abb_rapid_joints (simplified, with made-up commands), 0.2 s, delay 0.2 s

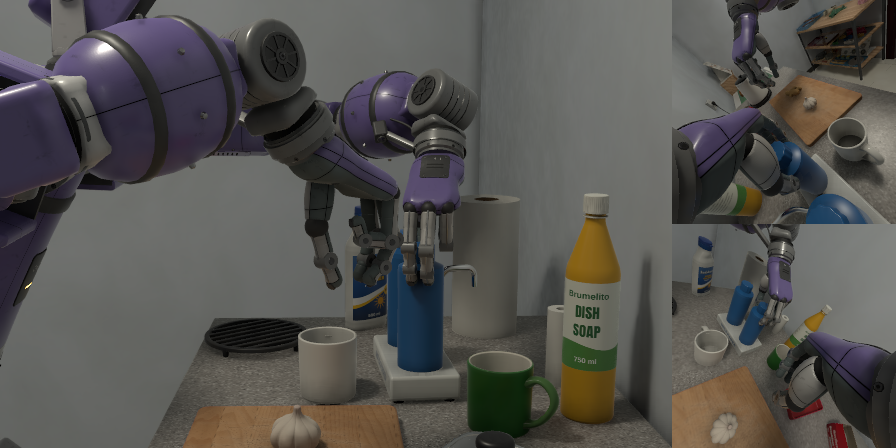R joints 99 87 -51 131 89 -68 18, 425 -263 194, 0 0 -100, 88 47 0, 19, tips 15 30 124, 24 64 126, 6 64 125, -10 40 66. L joints 118 13 -77 71 111 -75 -49, 526 -86 154, 0 -1 -100, 26 97 -1, 46, tips 15 -15 124, 25 -77 125, 6 -76 125, -10 -40 60. Torso joints 355. Base. Camera 365 -1027 371, 6 98 -17, 100 -6 -1
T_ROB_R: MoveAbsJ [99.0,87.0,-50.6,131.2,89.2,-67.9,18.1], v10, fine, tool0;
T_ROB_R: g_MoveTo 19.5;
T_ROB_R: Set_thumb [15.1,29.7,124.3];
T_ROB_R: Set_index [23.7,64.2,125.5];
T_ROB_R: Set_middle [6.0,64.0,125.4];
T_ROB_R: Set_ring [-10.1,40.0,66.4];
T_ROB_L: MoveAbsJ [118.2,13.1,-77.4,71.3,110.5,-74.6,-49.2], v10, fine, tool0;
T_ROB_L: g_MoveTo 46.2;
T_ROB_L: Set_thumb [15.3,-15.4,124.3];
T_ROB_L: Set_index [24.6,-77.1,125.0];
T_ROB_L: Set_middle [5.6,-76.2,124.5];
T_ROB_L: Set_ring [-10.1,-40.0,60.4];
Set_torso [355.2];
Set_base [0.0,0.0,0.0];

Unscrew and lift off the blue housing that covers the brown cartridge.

T_ROB_R: MoveAbsJ [99.0,86.8,-50.6,130.9,89.2,-67.9,17.9], v10, fine, tool0;
T_ROB_R: g_MoveTo 18.9;
T_ROB_R: Set_thumb [15.2,29.8,124.3];
T_ROB_R: Set_index [23.7,64.0,125.1];
T_ROB_R: Set_middle [6.0,63.7,125.0];
T_ROB_R: Set_ring [-10.1,40.0,66.5];
T_ROB_L: MoveAbsJ [118.5,16.9,-80.3,79.1,105.6,-66.1,-34.6], v200, fine, tool0;
T_ROB_L: g_MoveTo 31.2;
T_ROB_L: Set_thumb [20.4,-61.0,108.1];
T_ROB_L: Set_index [21.9,-53.7,119.2];
T_ROB_L: Set_middle [5.9,-56.0,118.5];
T_ROB_L: Set_ring [-10.1,-41.8,56.4];
Set_base [-0.1,0.0,0.0];
